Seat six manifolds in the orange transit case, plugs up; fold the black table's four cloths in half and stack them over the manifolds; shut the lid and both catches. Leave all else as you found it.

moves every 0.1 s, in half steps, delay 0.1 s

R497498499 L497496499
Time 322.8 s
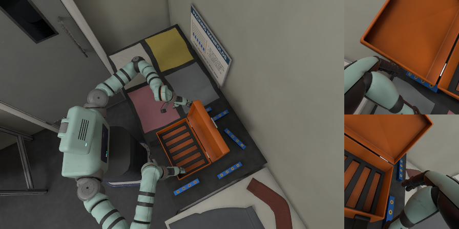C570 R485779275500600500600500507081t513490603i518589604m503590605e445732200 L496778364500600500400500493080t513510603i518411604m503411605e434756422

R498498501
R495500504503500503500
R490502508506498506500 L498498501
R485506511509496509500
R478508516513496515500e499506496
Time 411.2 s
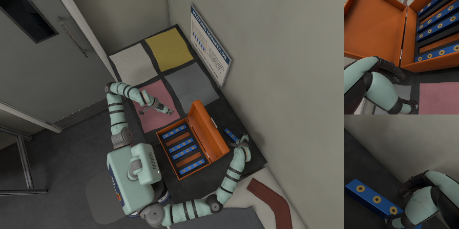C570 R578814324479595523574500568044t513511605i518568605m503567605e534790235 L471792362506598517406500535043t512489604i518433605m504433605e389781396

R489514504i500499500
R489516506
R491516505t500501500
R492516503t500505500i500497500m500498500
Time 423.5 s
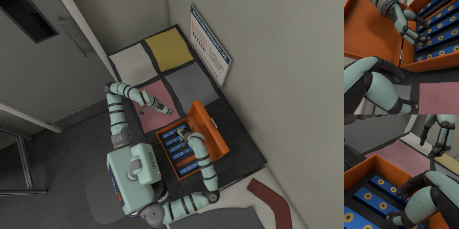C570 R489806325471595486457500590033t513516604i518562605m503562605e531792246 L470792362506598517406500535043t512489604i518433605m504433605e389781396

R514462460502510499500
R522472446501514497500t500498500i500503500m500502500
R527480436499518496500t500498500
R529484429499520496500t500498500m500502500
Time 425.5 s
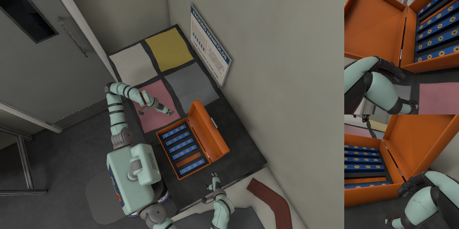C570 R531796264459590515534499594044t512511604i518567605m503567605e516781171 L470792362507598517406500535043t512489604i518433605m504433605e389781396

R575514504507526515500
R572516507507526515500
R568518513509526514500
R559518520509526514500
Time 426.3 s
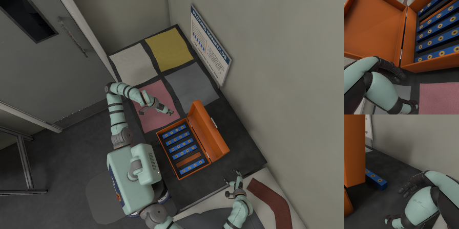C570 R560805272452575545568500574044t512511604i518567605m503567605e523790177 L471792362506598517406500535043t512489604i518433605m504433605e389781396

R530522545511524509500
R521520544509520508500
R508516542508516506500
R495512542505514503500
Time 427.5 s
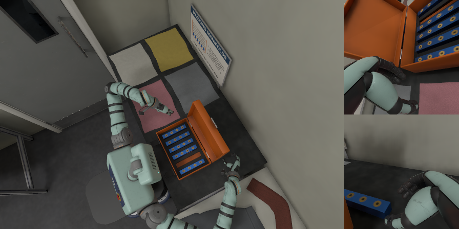C570 R562815298461566564585500552044t512511604i518567605m503567605e530796189 L471792362506598517406500535043t512489604i518433605m504433605e389781396

hold
hold
hold
R496498501
R495502504
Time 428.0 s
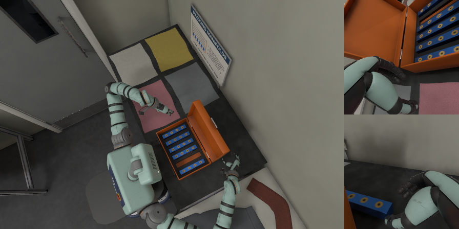C570 R561815298461566565586500552044t512511604i518567605m503567605e530796189 L471792362506598517406500535043t512489604i518433605m504433605e389781396

R494506506
R491508511
R490510514501500502500
R490510514t500501500
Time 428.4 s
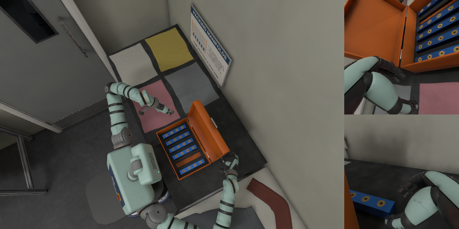C570 R560817300461566565586500552044t512511604i518567605m503567605e530796191 L471792362506598517406500535043t512489604i518433605m504433605e389781396

R489510512
R489508512
R491506511t501505500i500497500m500498500
R492504509t500501500i500498500
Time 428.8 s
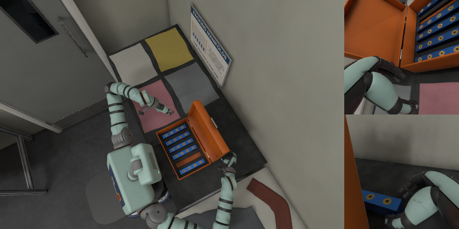C570 R558820304461565565586500552043t512512604i518567605m503567605e531798193 L471792362506598517406500535043t512489604i518433605m504433605e389781396

R494502506t500505500i500497500
R495500504t500499500i500500501
Ri500501500
R497498499i500501500
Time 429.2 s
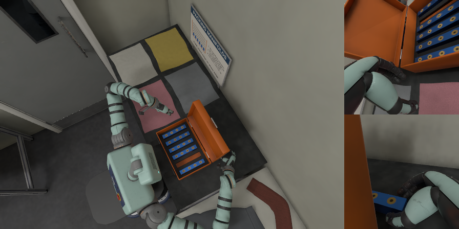C570 R557821305461565565586500552037t513515604i518565605m503565605e532799194 L471792362506598517406500535043t512489604i518433605m504433605e389781396

Rt500502500i500497500m500497500
Rt500509500i500491500m500492500
Rt500512500i500488500m500488500
Rt500503500i500496500m500497500
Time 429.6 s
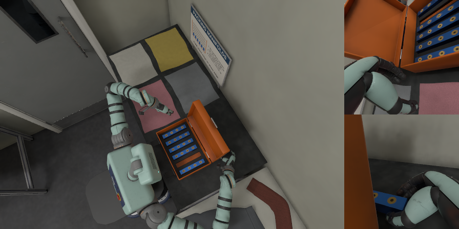C570 R557821305461565565586500552030t513518604i518560605m503560605e532799194 L471792362506598517406500535043t512489604i518433605m504433605e389781396

Rt501507498i500495499m500498499
Rt502517495i500490497m500496498
Rt503527490i499483494m500492497
Rm500492497
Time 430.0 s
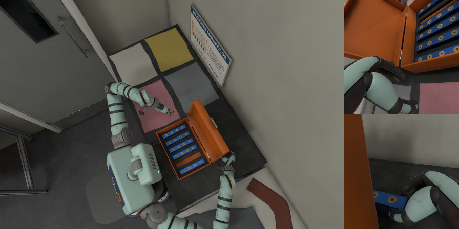C570 R557821305461565565586500552020t513523604i518556605m503557605e532799194 L471792362506598517406500535043t512489604i518433605m504433605e389781396

Rt503526490i499481493m500490497
hold
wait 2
R500496494
R503496489
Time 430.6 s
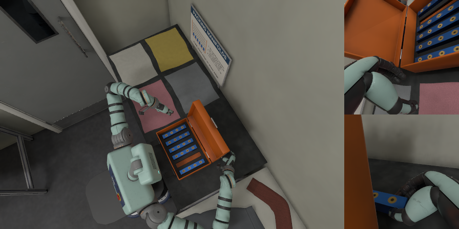C570 R557821306461565565586500552019t513524604i518555605m503556605e532799194 L471792362506598517406500535043t512489604i518433605m504433605e389781396

R508496480500502500500
R515496474
R517494469
R518494466
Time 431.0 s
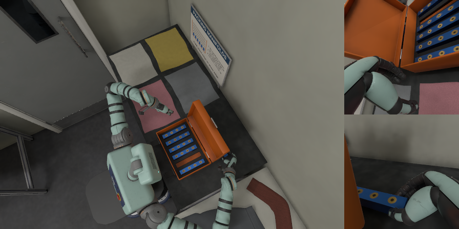C570 R559821302461565565586500551019t513523604i518555605m503556605e531798191 L471792362506598517406500535043t512489604i518433605m504433605e389781396

R520494466
R522494465499498498500
R522496465
R523496467500496500500
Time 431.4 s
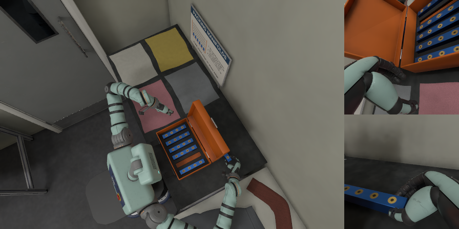C570 R564821295461566565586500552019t513523604i518555605m503555605e529798187 L471792362506598517406500535043t512489604i518433605m504433605e389781396

R525496468500494500500
R528494470500494500500
R527496474500494500500
R528498478500492500500
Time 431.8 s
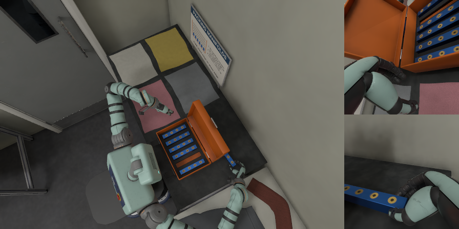C570 R570821288459566563584500555019t513523604i518555605m503555605e528800185 L471792362506598517406500535043t512489604i518433605m504433605e389781396

R532498483500488500500
R537498485500484500500
R539496491500482500500
R539496496500482500500
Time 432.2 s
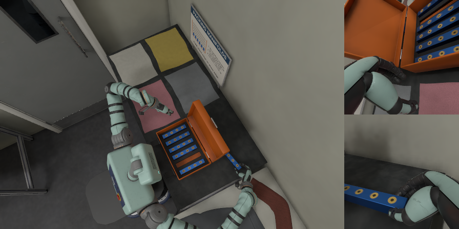C570 R578821284453566559578500562019t513523604i517555605m503555605e530803190 L471792362506598517406500535043t512489604i518433605m504433605e389781396

R533498497499482498500t502527489
R527496497499484498500
R518496498500490500500
R510496499500494500500t502521493i500487496m501493498
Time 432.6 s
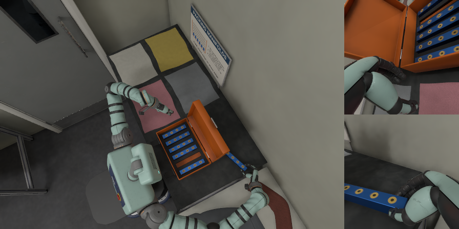C570 R585821283445566552569500573019t512523604i517555605m503555605e533804202 L471792362506598517406500535043t512489604i518433605m504433605e389781396

R503496497t501507498i500495499m500498499
Rt500499500i500501500m500501500
Rt500499500
Rt500499500i500502500m500502500
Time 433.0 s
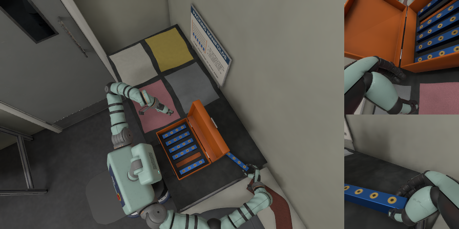C570 R587821283444566550566500575021t512522604i518556605m503556605e534804206 L471792362506598517406500535043t512489604i518433605m504433605e389781396

Rt500498500i500502500m500502500
R497498499t500494500i500506500m500505500
Rt500489500i500510500m500510500
Rt500491500i500508500m500508500
Rt500495500i500505500
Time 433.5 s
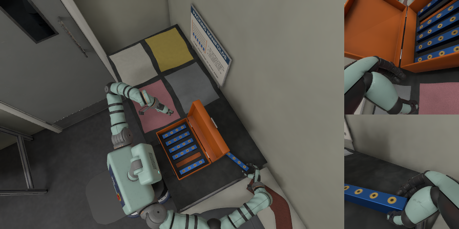C570 R587821282444566550567500575034t512516604i518563605m503562605e534804206 L471792362506598517406500535043t512489604i518433605m504433605e389781396

hold
hold
R497496499
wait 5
R496496501
hold
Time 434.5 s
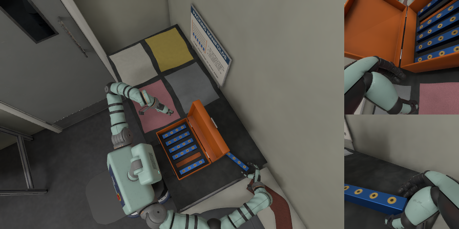C570 R587821283444566550567500575044t512511604i518567605m503567605e534804206 L471792362506598517406500535043t512489604i518433605m504433605e389781396

hold
hold
R494496500497500497500
R491494503493500492500
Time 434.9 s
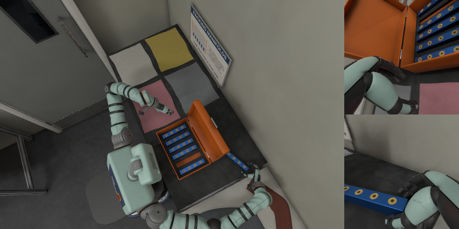C570 R587821283444566550567500575044t512511604i518567605m503567605e534804206 L471792362506598517406500535043t512489604i518433605m504433605e389781396

R486490509489500487500
R483490512485500482500
R481488513482500479500
R480486515479500475500
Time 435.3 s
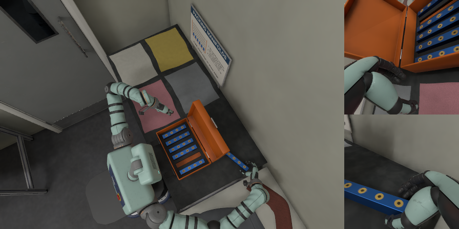C570 R584821285452577543567500574044t512511604i518567605m503567605e534802203 L471792362506598517406500535043t512489604i518433605m504433605e389781396

R478488516479500475500
R478490516480500477500
R477492518480500477500
R475494521480500477500
